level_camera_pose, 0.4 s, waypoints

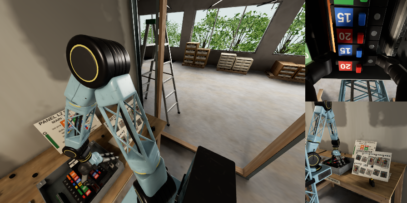R -332 737 271, 15 99 -7, 53 -2 85, 69, tips 0 -48 176, 30 125 157, 0 44 178, -30 125 157. Base. Camera 836, 0 56 83, 100 0 0
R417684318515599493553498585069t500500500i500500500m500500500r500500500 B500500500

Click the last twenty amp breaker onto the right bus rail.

R417685318515599493553498585054t500528493i500501500m500456486r500501499
